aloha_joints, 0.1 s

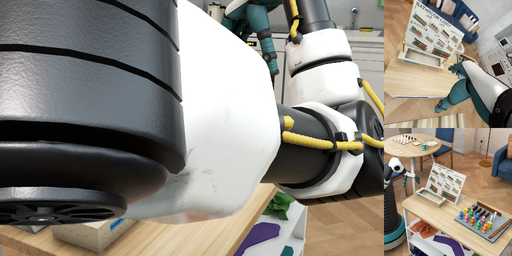R joints 56 42 102 67 -114 -11, 516 -368 321, 0 0 -100, 82 57 0, 96, tips 15 -12 123, 21 106 124, 4 106 125, -13 107 122, -28 104 102. Torso joints 294. Base. Camera -124 -226 429, 94 -8 -32, -9 -100 -1
[0.975, 0.728, 1.778, 1.165, -1.984, -0.187, 1.00, 0.015, -0.012, 0.123, 0.021, 0.106, 0.124, 0.004, 0.106, 0.125, -0.013, 0.107, 0.122, -0.028, 0.104, 0.102, 0.294, 0.000, 0.000, 0.000]

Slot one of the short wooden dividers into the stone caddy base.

[0.974, 0.731, 1.778, 1.169, -1.981, -0.187, 1.00, 0.015, -0.012, 0.123, 0.021, 0.106, 0.124, 0.004, 0.106, 0.125, -0.013, 0.107, 0.122, -0.028, 0.104, 0.102, 0.294, -0.012, -0.037, 0.059]
